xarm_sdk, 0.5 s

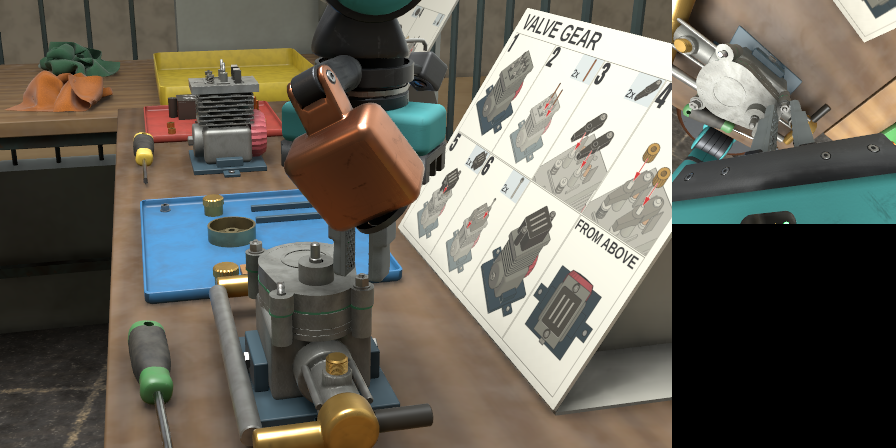R 533 -16 122, 0 0 -100, 82 -57 0, 17. Camera 395 -604 373, 19 92 -35, 98 -20 0
arm.set_servo_cartesian([533.3, -16.3, 122.3, -180.0, 0.0, 55.0])
arm.set_gripper_position(134)

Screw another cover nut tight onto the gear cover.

arm.set_servo_cartesian([505.9, 75.2, 157.9, -180.0, 0.1, 94.4])
arm.set_gripper_position(165)
